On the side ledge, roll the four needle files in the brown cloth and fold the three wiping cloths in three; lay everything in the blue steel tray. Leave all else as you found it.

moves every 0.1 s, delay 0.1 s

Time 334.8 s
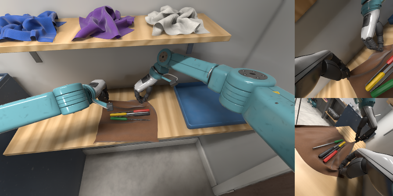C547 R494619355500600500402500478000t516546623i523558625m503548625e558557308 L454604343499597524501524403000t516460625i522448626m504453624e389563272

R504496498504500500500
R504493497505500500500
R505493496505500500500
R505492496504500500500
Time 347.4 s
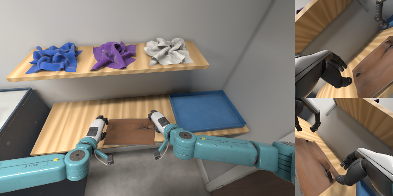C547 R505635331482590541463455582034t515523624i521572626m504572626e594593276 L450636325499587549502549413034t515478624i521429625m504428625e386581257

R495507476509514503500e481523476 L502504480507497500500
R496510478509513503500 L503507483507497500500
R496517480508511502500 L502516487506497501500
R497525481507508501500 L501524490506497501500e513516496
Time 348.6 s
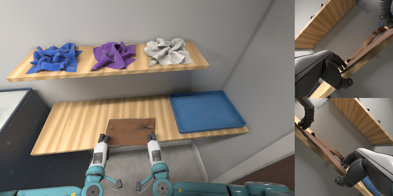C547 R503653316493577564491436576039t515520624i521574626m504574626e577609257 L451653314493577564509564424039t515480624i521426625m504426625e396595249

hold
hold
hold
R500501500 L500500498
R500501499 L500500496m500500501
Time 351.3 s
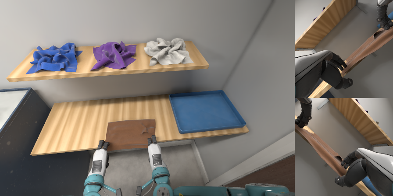C547 R503654313493575566491433574039t515519624i521574626m504574625e578609256 L452654307493577564509564424040t515480624i521426625m504426625e395596246

R500503500512500501500 Lm501502500
R500503500513500501500
R499503500513500502500m500501500
R499503501510500501500 Lm500501500
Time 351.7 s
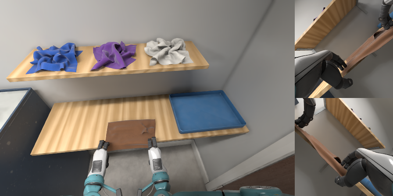C547 R503655314492562578493421561039t515519624i521574626m504573625e574611255 L452654307493577564509564424040t515480624i521426625m505426625e395596246

R500502500507500501500
hold
Lm499501500
hold
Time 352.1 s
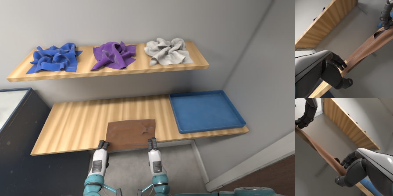C547 R503655314491555583494416554039t515519624i521574626m504574625e571611255 L452654307493577564509564424040t515480624i521426625m504426626e395596246

hold
R500499501t500502500i500498500m500498500 L500500500501500500500t500498500i500502500m500503500
R500498501t500505500i500494500m500495500 L500499501t500495500i500505500m500506500
R500497501 L500498501
R500497500t500505500i500494500m500495500 L500497501t500496500i500505500m500506499
R500497500t500504500i500494500m500495500 L500497501501500500500t500496500i500505500m500507499
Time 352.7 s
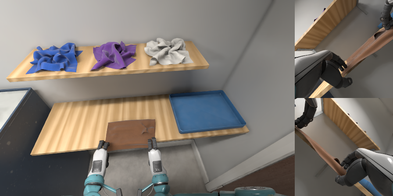C547 R503655314491555583494416554032t515523624i521570626m504570625e571611255 L452654308493576565509565425033t515477624i521429625m504429626e395596246

R500497500t500504500i500494500m500495500 Lt500496500i500505500
R500498501t500504500i500494500m500495500 L500498501t500496500i500505500m500505500
R500498501t500504500i500494500m500495500 L500497501t500496500i500505500m500505500
R500497501t500504500i500494500m500495500 L500497501501500501500t500496500i500505500m500505500
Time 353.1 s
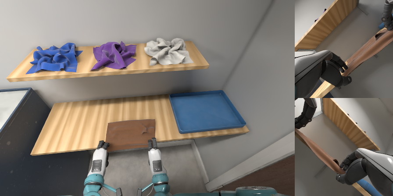C547 R503653314491555583494416554021t515527624i521563626m504564625e572611255 L452653308493575565509566425022t515473624i521435625m504436625e395596247

R500497500t500504500i500494500m500495500 L500498501t500496500i500505500m500505500
R500497500t500505500i500493500m500495500 L500498501t500496500i500505500m500505500
R500497500t500505500i500493500m500495500 L500498501t500496500i500505500m500505500
R499497501t500505500i500493499m500495500 L500498501501500500500t500495500i500506500m500505500
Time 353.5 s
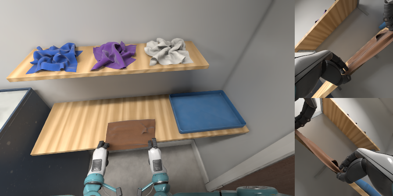C547 R503652315491555583494416554010t515532624i521556626m504558625e572611255 L452651308492575566508566426012t515468624i521441626m504442625e395596247

R499497501t500505500i500492498m500495500 L500497501t500495500i500506500m500505500
Rt500505500m500495500 Lt500495500i500506500m500505500
Rt500506500m500495500 Lt500495500i500506499m500505500
Rt500507500m500494500 Lt500495500i500506499m500505500
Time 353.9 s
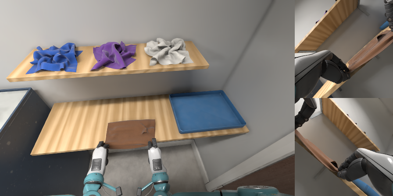C547 R503651315491555583494416554000t515536625i522550626m504553626e573611255 L452650309492574567508567426000t515463624i521447626m504448625e395596247

Rt500508498i499494498m500497499 Lt500495500m500505500
Rt502518493i498488495m500494496 Lt500493500
Rt503528488i497482492m501491494 Lt500495499i499503499m500502499
Rt504531486i496480490m501490494 Lt501485495i498509496m501505497
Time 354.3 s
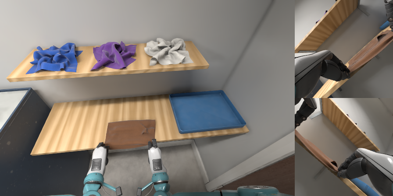C547 R503651315491555583494416554000t515537626i522549625m504550626e573611255 L452650309492574567508567426000t515462626i522451625m504452626e395596247

Rm501491496 Lt502476490i497515493m501508495
Ri497481491 Lt504470486i497520490m501510494
hold
Li495518491
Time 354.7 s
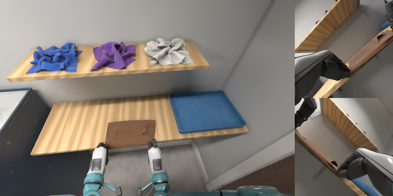C547 R503651315491555583494416554000t514539625i522548625m505549625e573611255 L452650309492574567508567426000t516458625i524451625m504454625e395596247

Li496519491
hold
hold
hold
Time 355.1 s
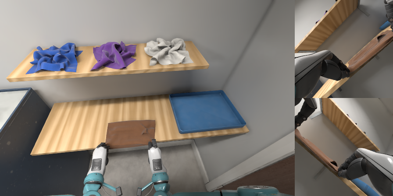C547 R503651315491555583494416554000t514538625i521548625m505548625e573611255 L452650309493574567508567426000t516458625i522450626m507454625e395596247

hold
hold
hold
hold
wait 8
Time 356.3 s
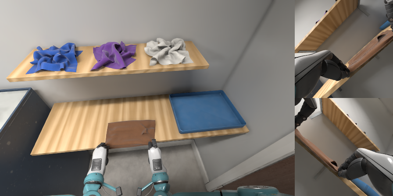C547 R503651315491555583494416554000t514538625i521548625m505548625e573611255 L452650309492574567508567426000t516458625i522450625m506455624e395596247

hold
hold
hold
hold
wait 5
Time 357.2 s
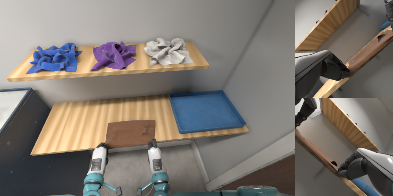C547 R503651315491555583494416554000t514538625i521548625m505548625e573611255 L452650309492574567508567426000t516459625i522451625m506455624e395596247

hold
hold
hold
hold
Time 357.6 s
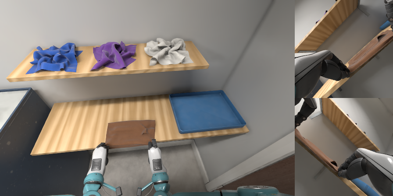C547 R503651315491555583494416554000t514538625i521548625m505548625e573611255 L452650309492574567508567426000t516459625i522451625m506455624e395596247

Lt503472487
hold
hold
hold
hold
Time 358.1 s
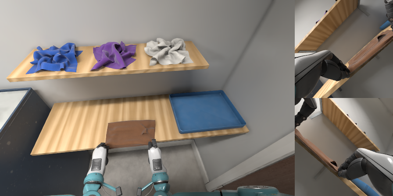C547 R503651315491555583494416554000t514538625i521548625m505548625e573611255 L452650309492574567508567426000t515459625i522451625m506455624e395596247

hold
hold
hold
hold
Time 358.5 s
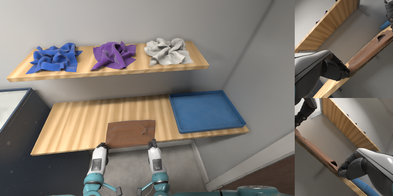C547 R503651315491555583494416554000t514538625i521548625m505548625e573611255 L452650309492574567508567426000t515459625i522451625m506455624e395596247

hold
hold
hold
hold
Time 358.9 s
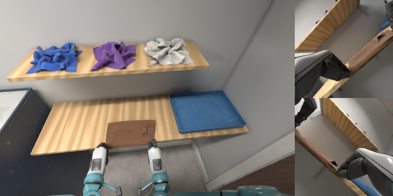C547 R503651315491555583494416554000t514538625i521548625m505548625e573611255 L452650309492574567508567426000t515459625i522452625m506455624e395596247

R500497500499500500500 L500497501
R500493501497501499500 L499494502499501500500
R500489502495501499500 L499491503498501500500
R500487503494501500500 L499488504497501499500
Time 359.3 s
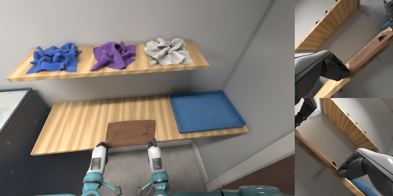C547 R503649315492557582494418557000t514538625i521548625m505548625e574611255 L452649309493575566508566426000t515459625i521452625m506455624e394595247

R501486504494502500500e507496506 L500487505497501499500
R500486505494502499500 L500487505497502500500
R500487505493501499500 L499488506497502500500e493490507
R500488505493501500500 L499488506497501500500
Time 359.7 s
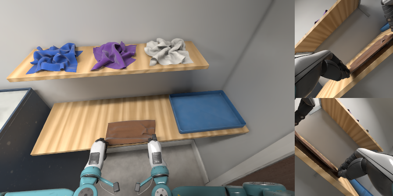C547 R503644316494565576494424564000t514538625i521548625m505548625e577609257 L452644311495578563506563422000t515460625i522451625m506456624e391592248

R500488506494501500500 L500489507497501500500
R499487507494501499500 L499489508496501500500
R499487508493501499500 L499489509496500500500
R500488508493500500500 L500488509496500500500
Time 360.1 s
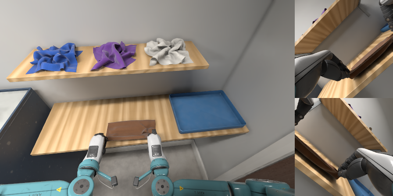C547 R503639319495572569495430572000t514539625i521548625m505548625e578609259 L451639314496581559506559419000t515459625i522451625m506456624e388588250

R500489509493500500500 L500489509496501500500
R499490510493501499500 L499489510496501499500
R499490511493501499500 L499491511496500499500m499506497
R499490511494500500500 L499491512496500500500
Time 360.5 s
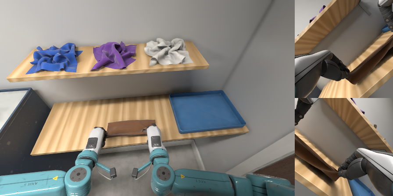C547 R502635322496578563495437578000t514539625i521548625m505548625e578608262 L451635317497584554505554416000t515459625i522451625m506456624e387585253

R500492511494500500500 L500492512496501500500
R500493511493501500500 L499493511496501500500
R499493511493501500500 L499494511496500500500e498491510
R499493511493500499500 L498493512495500500500
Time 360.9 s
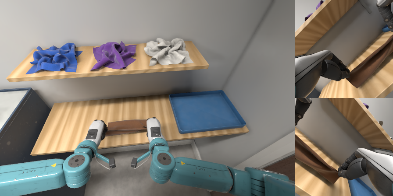C547 R502631327497584554495446584000t514539625i521548625m505548625e578606265 L451631323497587549505549413000t516460625i522451625m507456624e386582255

R499494512493500499500 L499494513495501500500
R499494513493501500500 L499494513495501500500
R499495514493501500500 L499496513495500500500
R499495514494501500500 L499495514495500500500
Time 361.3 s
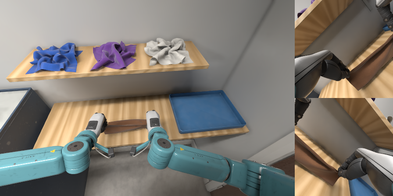C547 R502629332498589545496455589000t514539625i521548625m505548625e576605269 L450629328498591542504542410000t516459625i522451625m507456624e385578259

R499496514494500499500e495493514 L500495515496501499500
R499496514494500499500 L499496514496500500500
R499497512494500500500 L499498512496500500500
R499499508 L500499508
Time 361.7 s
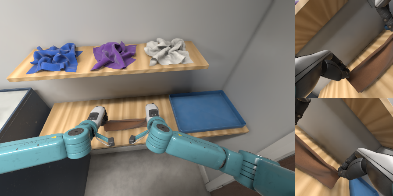C547 R501628337499593538495462592000t514539625i521548625m505548625e573603275 L450628333498593537504537407000t516460625i522451625m507456624e386576263

R500499504498500500500 L500499504499500499500
hold
L499500500500500500500
hold
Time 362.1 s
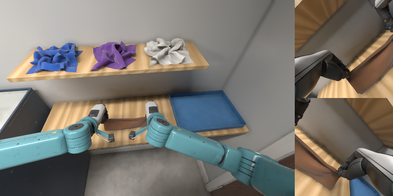C547 R501627339499594534495466594000t514539625i521548625m505548625e572602276 L450627335499594534504534406000t516459625i522451625m507456624e387575264

L500500500
hold
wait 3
R500501496501500500500 L500501496501500500500
R501502492503500500500 L501502492503500500500
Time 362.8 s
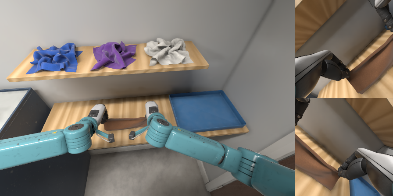C547 R501627339499594534496466594000t514539625i521548625m505548625e572602276 L450627335499594535504535406000t517459625i521451625m507456624e387575264

R501503488505500500500 L501503487505500500500
R501504486506500500500 L501504485506500500500
R501505486506501501500 L501505484506500501500e498506492
R501506486506500500500 L501506485506500501500
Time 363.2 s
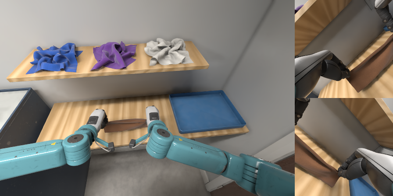C547 R502629334498591541496459591000t514539625i521548625m505548625e574604273 L451629330498591541504541409000t517459625i521451625m507456624e386578261

R501507487506500500500 L501507486506500500500
R501508487506500500500 L501508486506500500500
R501508487506500500500 L501509486506500500500
R501510487505500500500e504502492 L501510487506500500500
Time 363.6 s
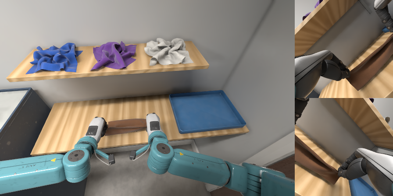C547 R502631328498587549496451587000t514539625i521548625m505548625e576606267 L451631324498587549504549413000t517459625i521451625m507457624e386581257

R501511488506500500500 L501511489505500501500
R501512489506500500500 L501512489505500501500
R501510491504500501500 L501510491504500500500
R501507495503500501500 L501507494503500500500
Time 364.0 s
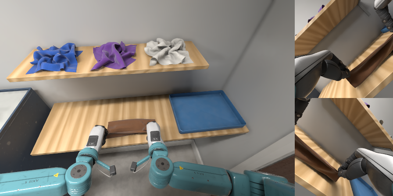C547 R503636324498583556496444583000t514539625i521548625m505548625e577607263 L451636319497583556503556417000t517459625i521451625m507457624e387585253

R500504497 L500504498502500500500
hold
hold
hold
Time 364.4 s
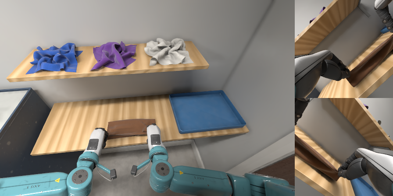C547 R503637323497582558497442582000t514539625i521548625m505548625e577608262 L452637318498582558504558418000t517459625i521451625m507457624e387586252

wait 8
R500498502 L500498501
R500496503 L500496503
R500494505 L500494505
R500493506 L500493506500501500500
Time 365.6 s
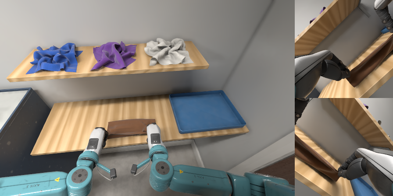C547 R503636323497582557497443582000t514539625i521548625m505548625e577608262 L452636319498582558504558418000t517459625i521451625m507457624e387586252

R500492506500501500500 L500492507
R500492505 L500491507
R500491506 L500491507e498494506
R500491506 L500492506
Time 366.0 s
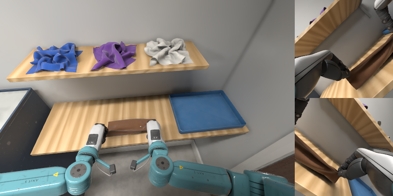C547 R503633326498582557497443582000t514539625i521548625m505548625e577607264 L452633322498582558503558418000t517459625i521451625m507457624e387585253

R500492506 L500492506
R500492506500501500500 L500492506500501500500
R500491506 L500491507
R500492505 L499491507
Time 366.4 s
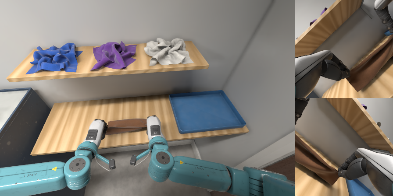C547 R503630328498582557498443582000t514539625i521548625m505548625e576607265 L452630324498582558502558418000t517459625i521451625m507457624e386583255

R500492505 L500491506
R500491506 L500492506
R500491506 L500492506
R500492506e499497508 L500491506
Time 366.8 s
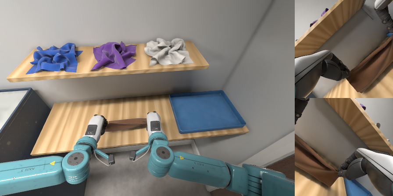C547 R503626330498582557498443582000t514539625i521548625m505548625e576606267 L452626326499582558502558418000t517459625i521451625m507457624e385581256

R500492506 L500491506
R500491506 L499492506
R500491505 L499492506
R500491505 L500491506
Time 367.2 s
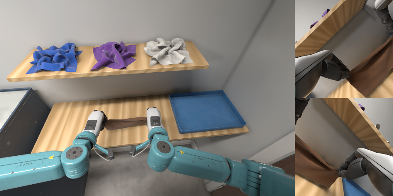C547 R503623333498582557498443582000t514539625i521548625m505548625e576605270 L452623329499582558502558418000t517459625i521451625m507457624e385579258

R500491506 L500491506
R500491506 L500491506e499493506
R500491505 L500491506
R500492505 L500492505
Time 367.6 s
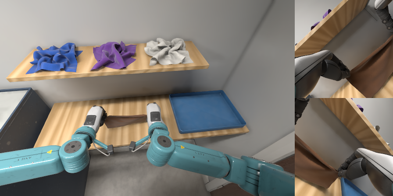C547 R502618335498582557498443582000t514539625i521548625m505548625e575604272 L451618332499582558502558418000t517459625i521451625m507457624e385577259

R500494504 L500493504
R500495503 L500495503
hold
L500499501
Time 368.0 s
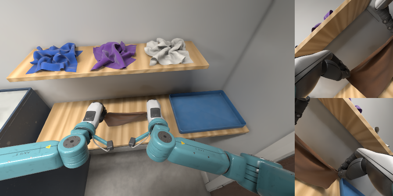C547 R502616337498582557498443582000t514539625i521548625m505548625e575603273 L451616334499582558502558418000t517459625i521451625m507457624e385576261

hold
hold
hold
hold
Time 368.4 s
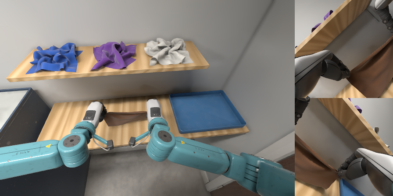C547 R502615337498582557498443582000t514539625i521548625m505548625e575603273 L451615334499582558502558418000t517459625i521451625m507457624e385576261

hold
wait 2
R500501497 L500502496
R500503492 L500503491
R500505487 L500505487
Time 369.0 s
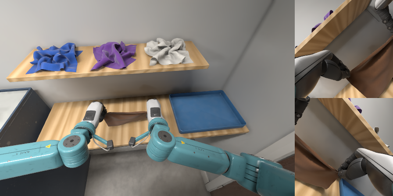C547 R502616337498582557498443582000t514539625i521548625m505548625e575604273 L451616333499582558502558418000t517459625i521451625m507457624e385576260

R500507485 L500507484
R500508485e502502494 L500508484
R500509485 L500509484
R501509486 L501509485
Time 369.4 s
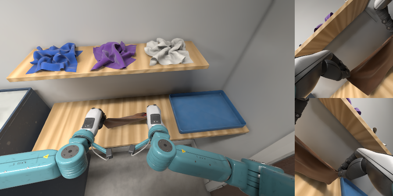C547 R502618332498582557498442582000t514539625i521548625m505548625e575605270 L451618328499582558502558418000t517459625i521451625m507457624e384578257

R501510486 L501510485
R500511487 L500511486e500504495
R500512488 L500512487e500503496
R500513488 L500513488
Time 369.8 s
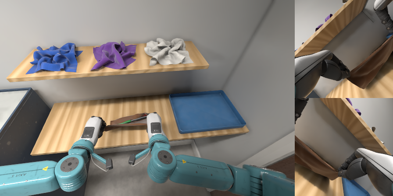C547 R503623325498582558498442582000t514539625i521548625m505548625e576606266 L452622321499582558502558418000t517459625i521451625m507457624e384580254

R500514488 L500514488
R500514489 L500514488
R500514490 L501515489
R500512492 L501512492
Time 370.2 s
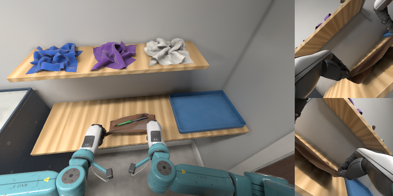C547 R503628321498582558498442582000t514539625i521548625m505548625e577608262 L452628316499582558502558418000t517459625i521451625m507457624e384583252

R501508495 L500508494
R500505498 L500504497
hold
R500500500
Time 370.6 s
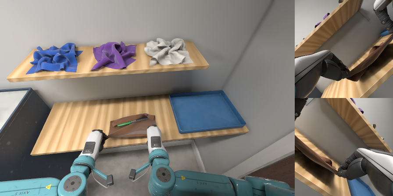C547 R503632318498582557498442582000t514539625i521548625m505548625e577608260 L452632313499582558502558418000t517459625i521451625m507457624e385584250

hold
hold
hold
hold
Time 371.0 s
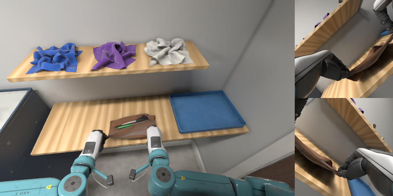C547 R503632318498582557498443582000t514539625i521548625m505548625e577608260 L452632313499582558502558418000t517459625i521451625m506457623e385584250

hold
hold
R500498502 L500497502
R500497504 L500494504
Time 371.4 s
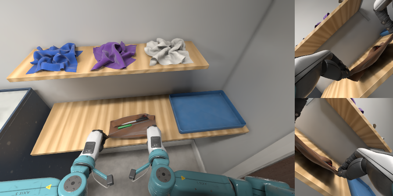C547 R503632318498582557498443582000t514539625i521548625m505548625e577608260 L452632313499582558502558418000t517459625i521451625m506457623e385584250

R500495507 L500491507
R500494508e500497509 L500490509
R499494509500499500500 L499489510500499500500
R500494510 L499489511
